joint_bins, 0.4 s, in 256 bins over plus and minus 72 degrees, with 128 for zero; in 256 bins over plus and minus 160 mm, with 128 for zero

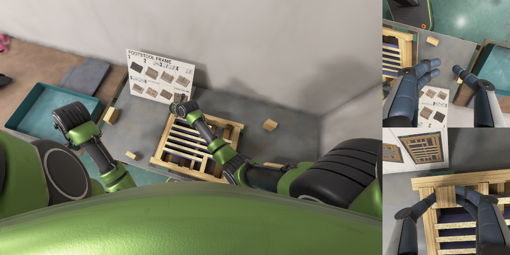R joints -33 7 78 18 -45 125, 527 58 899, 32 -10 -94, -29 -96 0, 30, tips 0 -24 145, 12 23 146, -12 23 146. L joints 31 -14 140 -30 -97 -141, 304 419 1114, 0 0 -100, 15 99 0, 22, tips 0 21 146, 12 -18 146, -12 -19 147. Torso joints 799. Base. Head 0 69. Camera 88 1 1778, 36 0 -93, 0 -100 0

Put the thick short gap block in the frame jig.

128 129 122 130 133 126 30 128 124 129 128 132 130 128 132 130 128 128 128 128 128 128 44 128 128 128 128 128 128 128 128 128 128 128 128 128 128 128
